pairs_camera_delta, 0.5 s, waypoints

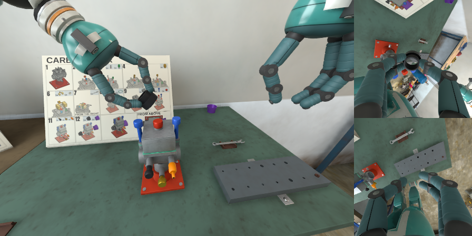R 200 -39 208, -1 88 48, 98 11 -18, 24, tips 0 -21 145, 12 20 147, -12 20 147. L -79 -55 266, 65 61 45, 66 -75 6, 25, tips 0 20 145, 12 -22 147, -12 -23 147. Base. Head -9 29. Camera 283, 0 -88 -48

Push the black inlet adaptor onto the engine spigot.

R: position x=+0 y=+0 z=+0 rotation rx=-0.1 ry=+0.1 rz=-0.1 thumb thumb_x=+0 thumb_y=+0 thumb_z=+0 index index_x=+0 index_y=+0 index_z=+0 middle middle_x=+0 middle_y=+0 middle_z=+0 | L: position x=-44 y=+16 z=-29 rotation rx=+23.8 ry=+22.7 rz=-7.0 grip=-15 thumb thumb_x=+0 thumb_y=-20 thumb_z=-7 index index_x=+0 index_y=+20 index_z=-8 middle middle_x=+0 middle_y=+19 middle_z=-7 | base forward=+0 left=+0 turn_left=+0.0 | head pan=+0.2 tilt=-0.1
